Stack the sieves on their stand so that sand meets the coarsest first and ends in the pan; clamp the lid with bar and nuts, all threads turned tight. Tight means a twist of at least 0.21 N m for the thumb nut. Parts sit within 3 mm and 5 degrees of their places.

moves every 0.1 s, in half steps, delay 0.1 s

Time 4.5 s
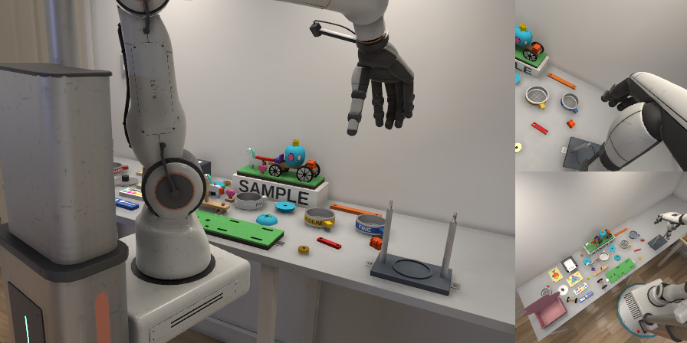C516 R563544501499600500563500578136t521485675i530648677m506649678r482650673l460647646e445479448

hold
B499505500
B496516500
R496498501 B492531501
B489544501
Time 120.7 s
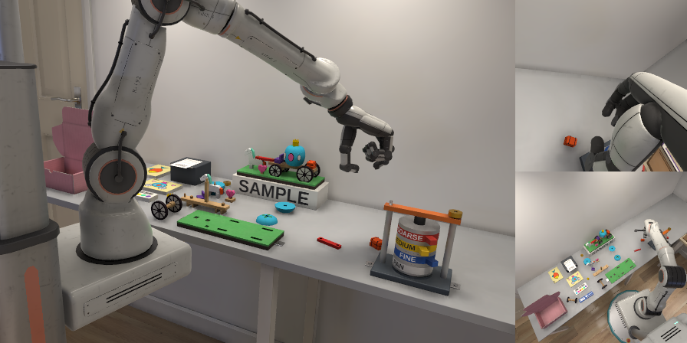C516 R569581534513599495593489534026t523534654i524599656m509562605r486557594l470555585e445481478

R427496585498468499500
R425496587498466499500
R425498587498466500500
R429498584498468500500
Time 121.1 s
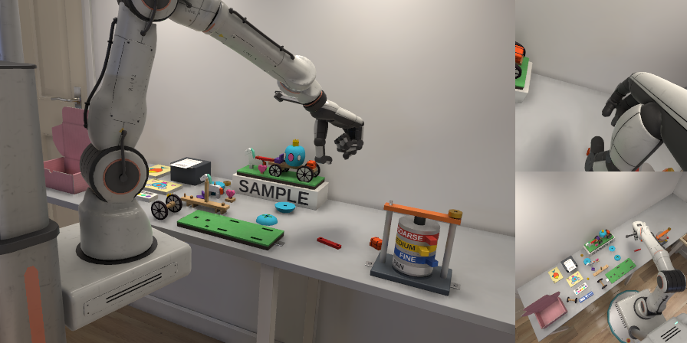C516 R553580553516599496582489556026t523534654i524599656m509562605r486557594l470555585e439480478

R427498587498468499500
R425496587498468499500
R425496587498468500500
R427496585498466500500
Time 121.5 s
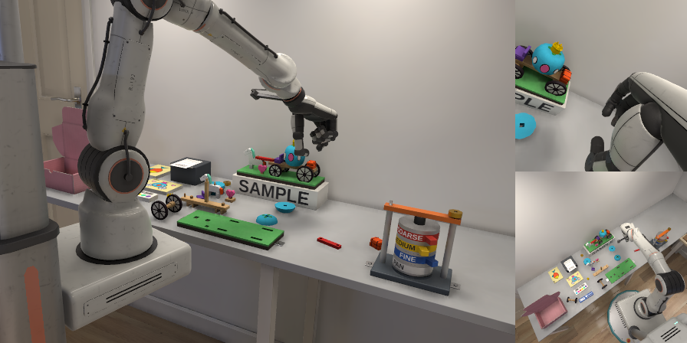C516 R538580571519598496566490574026t523534654i524599656m509562605r486557594l470555585e437480480

R427498587498466499500
R427496587500468498500
R427496587500468500500
R427496585498468500500
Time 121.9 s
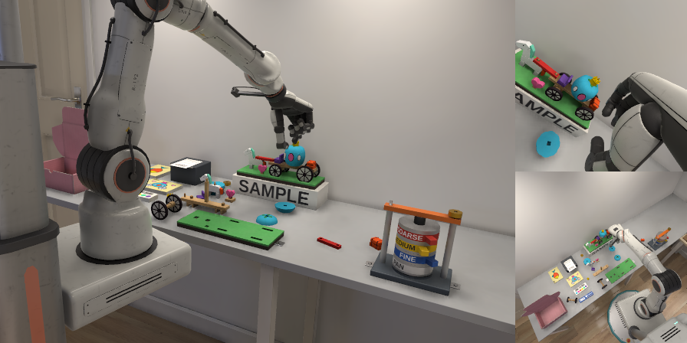C516 R522579590522598498546491588026t523534654i524599656m509562605r486557594l470555585e437481484

R427496585498468499500
R427496585498468499500
R427496585498466500500
R427496587498466500500
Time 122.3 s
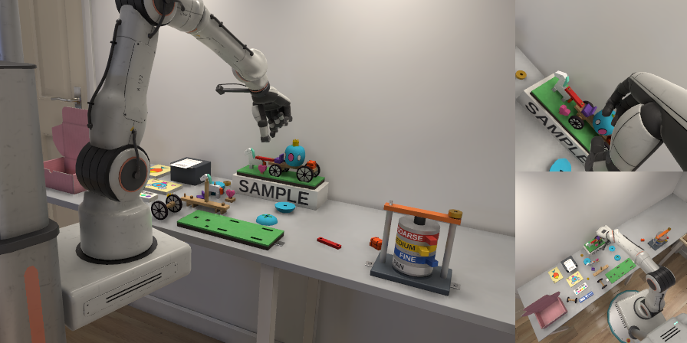C516 R507579609523597500523494597026t523534654i524599656m509562605r486557594l470555585e438483491

R429496586500468500500
R427494585500468498500
R428494582498468499500
R429496584498468500500
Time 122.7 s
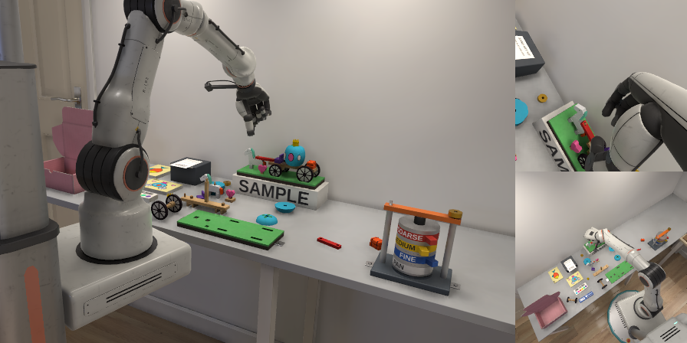C516 R491578627525597503499497600026t523534654i524599656m509562605r486557594l470555585e439486501

R430498584500468500500
R432502581500468498500
R439514569500472500500
R451532558500478500500
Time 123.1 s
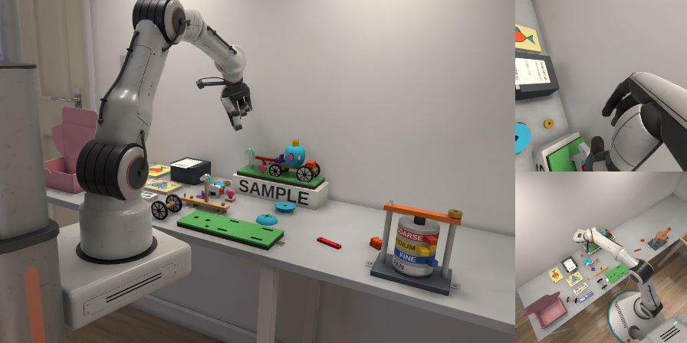C516 R477579645525597506477500597026t523534654i524599656m509562605r486557594l470555585e440493513

R469556539500486500500
R480576526500490502500
R491594513502494501500
R499604504
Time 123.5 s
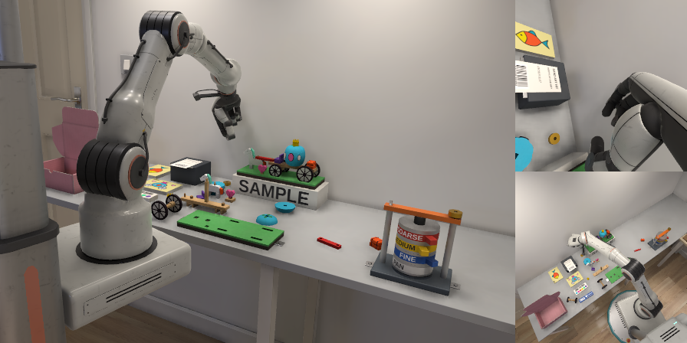C516 R472595651525597507469501595026t523534654i524599656m509562605r486557594l470555585e441499522

R501602498
R501592498
R501576498
R501566498
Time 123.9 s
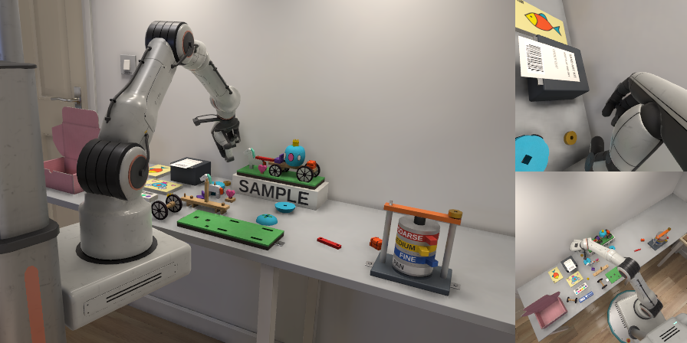C516 R471615651525597508469501595026t523534654i524599656m509562605r486557594l470555585e443504527

R502558500
R501556498
R501548498
R501536498
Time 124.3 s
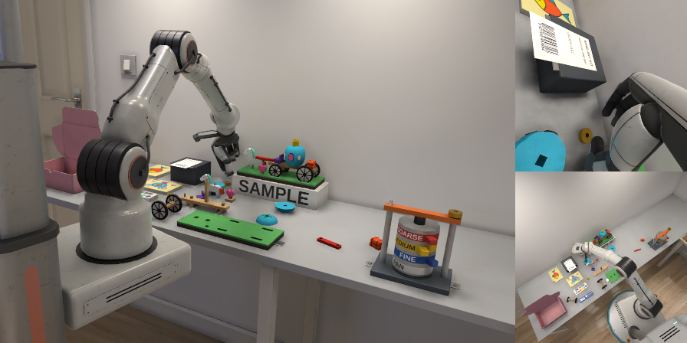C516 R472627651525597508469500595026t523534654i524599656m509562605r486557594l470555585e444509532

R500518498
R500504498
hold
hold
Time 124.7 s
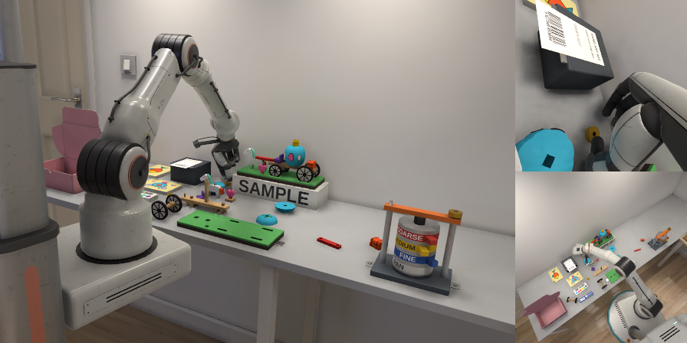C516 R472630651525596508469500595026t523534654i524599656m509562605r486557594l470555585e444510532

hold
hold
R501498498
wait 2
R501496496
hold
R501498498t500503500i500498500
R505504495500502500500r500500499
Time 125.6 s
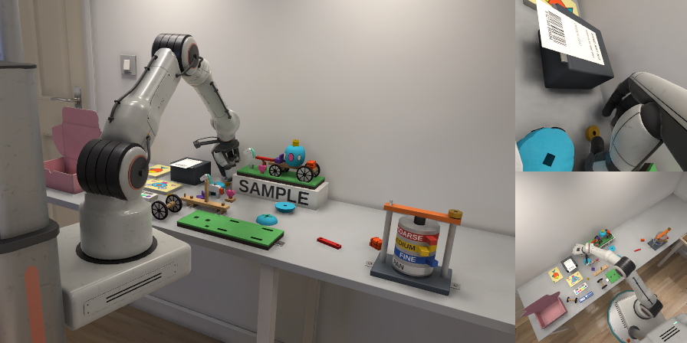C516 R472630651525596508469500595026t523534654i524599656m509562605r486557594l470555585e445510532

R510508489t501507499i501495499m500500497r500501497l500501497
R509514487500502502500t500501500i500499500m500499500r499500500l500501500
R508518490t500504499i500496499m500500498r500500498l500501498
R504522493500502500500t500498501i500501501m500500502r500500502l500500502
